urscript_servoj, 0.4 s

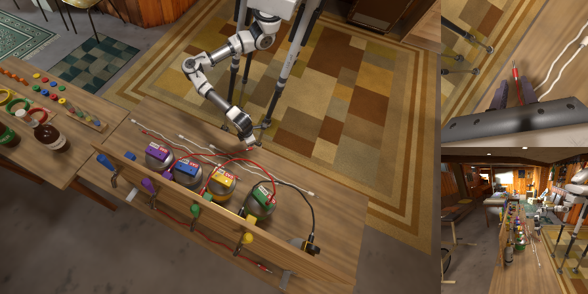R joints 46 74 -99 116 -90 81 -68, 595 157 110, -25 23 -94, 67 74 0, 28. Torso joints 660. Base. Camera 1184 234 1085, -44 -18 -88, -46 89 5
servoj([0.8050, 1.2915, -1.7269, 2.0245, -1.5652, 1.4198, -1.1865])
rq_move(190)
set_torso([0.660])
set_base([0.000, 0.000, 0.0000])

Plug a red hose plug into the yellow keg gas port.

servoj([0.8123, 1.2730, -1.7627, 2.0079, -1.5953, 1.3953, -1.2086])
set_base([0.000, 0.000, -0.0002])
